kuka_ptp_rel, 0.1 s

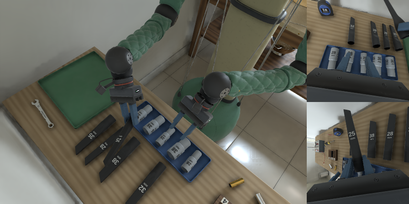R joints 19 4 -21 95 37 -76 16, 800 33 157, 34 59 -73, 25 -80 -54, 28. L joints 0 14 -18 115 3 -70 18, 698 165 121, 66 -8 -74, -10 -99 2, 45. Torso joints 915. Camera 1034 327 837, -42 -36 -83, -69 72 4

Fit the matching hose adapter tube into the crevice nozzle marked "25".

R: PTP_REL {A1 -0.65, A2 0.08, A3 2.05, A4 -0.37, A5 6.51, A6 0.07, A7 -3.39}
R: GRIP(0.0)
L: PTP_REL {A1 0.69, A2 -1.59, A3 -0.65, A4 -1.41, A5 -1.73, A6 -2.48, A7 1.23}
